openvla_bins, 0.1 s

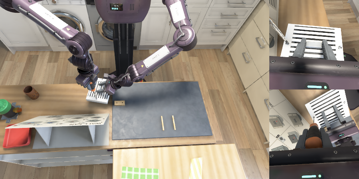R -223 -21 869, -4 48 87, 51 -74 44, 29. L -212 -9 1023, -79 19 58, 15 -86 49, 39. Base. Camera 1000, 4 -49 -87

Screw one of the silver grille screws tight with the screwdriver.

128 128 128 130 109 93 0 128 128 128 128 128 128 69 128 128 128
